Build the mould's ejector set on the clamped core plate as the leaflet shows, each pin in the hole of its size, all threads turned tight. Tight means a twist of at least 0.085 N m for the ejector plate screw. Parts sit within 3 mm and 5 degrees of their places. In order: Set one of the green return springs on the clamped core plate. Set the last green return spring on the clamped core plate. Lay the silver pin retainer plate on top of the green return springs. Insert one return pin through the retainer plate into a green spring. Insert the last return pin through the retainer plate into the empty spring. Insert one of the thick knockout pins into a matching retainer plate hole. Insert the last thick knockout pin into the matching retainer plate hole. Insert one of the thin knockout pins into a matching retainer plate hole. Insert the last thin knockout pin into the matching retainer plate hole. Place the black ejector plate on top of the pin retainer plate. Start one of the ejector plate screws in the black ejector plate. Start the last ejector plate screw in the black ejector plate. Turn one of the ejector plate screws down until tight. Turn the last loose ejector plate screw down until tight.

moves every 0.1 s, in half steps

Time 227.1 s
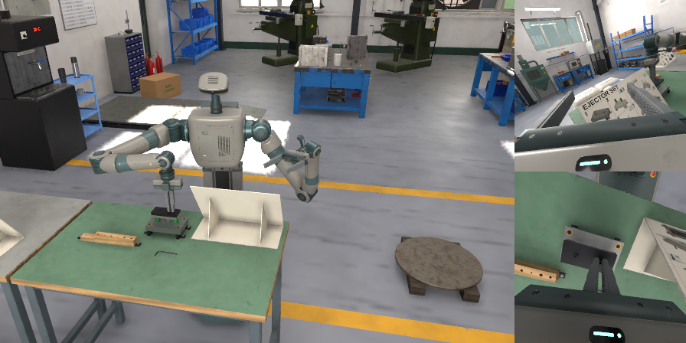C526 R395762672500600500599500483008e314706694 L519708676428507431432513572128e567781755

R501500503501650498500e500498500
R501500503501648498500
R501500503500648500500
R501500503500648500500
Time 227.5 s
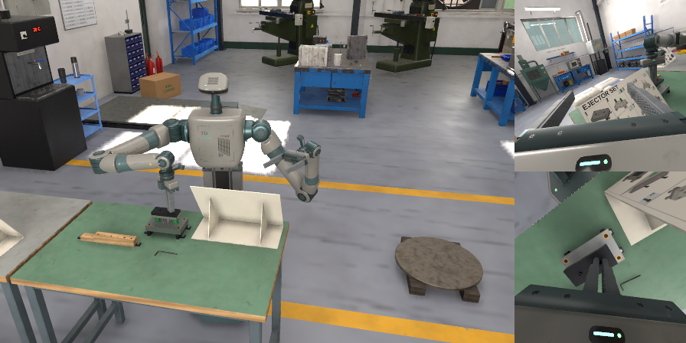C526 R395762672500600500553500415008e314706694 L519708676428507431432513572128e568781755

R501500503500650500500
R501500503501650498500
R501500503501648498500
R501500503501648498500
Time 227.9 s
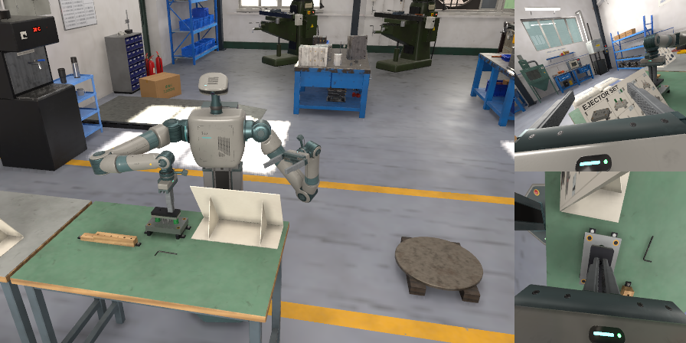C526 R395762672500600500473500404008e314707694 L519708676428507431432513572128e568781755

R502500501500648500500
R502500501500650500500
R502500501501650498500e500500500
R500500500499650497500
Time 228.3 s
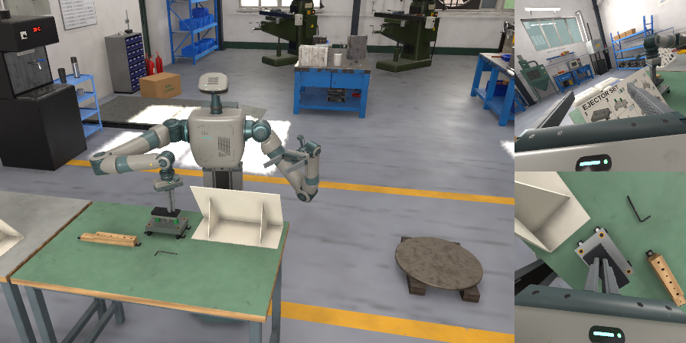C526 R395762672500600500410500456008e314708693 L519708676428507431432513572128e568781755

R500500500499648497500
R500500500498648499500
R500500500500648500500
R500500500501648498500
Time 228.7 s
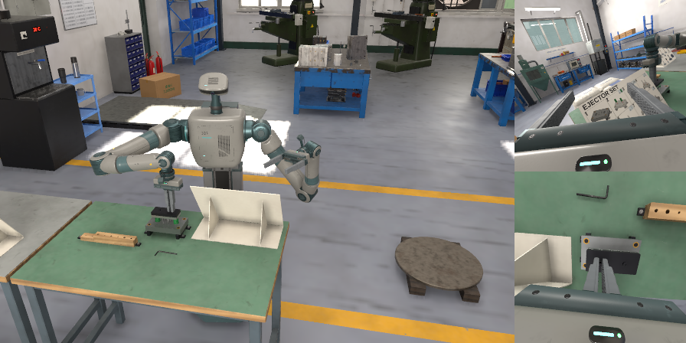C526 R395762672500600500407500537008e314708693 L519708676428507431432513572128e568781755

R500500500501646498500
R499500502500634500500
R499500502498600499500
R499500502498560499510
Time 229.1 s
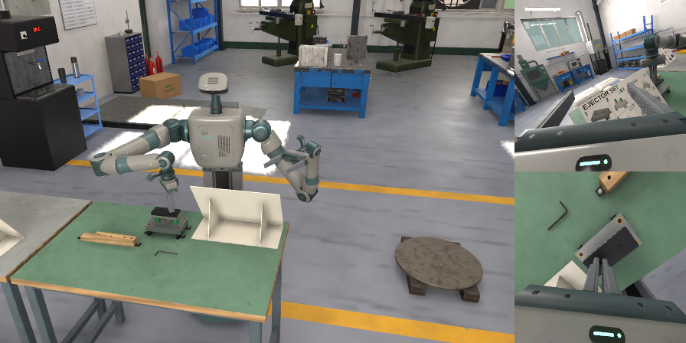C526 R395762672500600500456500590008e314709694 L519708676428507431432513572128e568781755

R499500502500530500509
R499498502500512500500
hold
R499498502500492500500
